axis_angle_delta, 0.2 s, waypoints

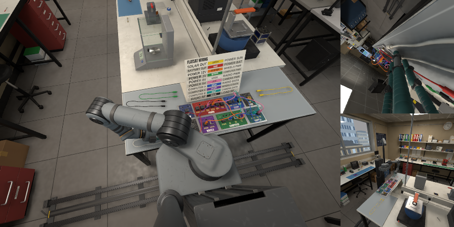R 285 86 885, 1 -89 -45, -1 45 -89, 27. Base. Camera 3 158 1707, 46 -8 -89, -17 -98 0

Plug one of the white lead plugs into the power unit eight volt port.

position: 0.0 0.0 -0.2; rotation: 0.75 0.65 0.07 0.2; gripper: 1.0
base: 0.0 0.0 0.0
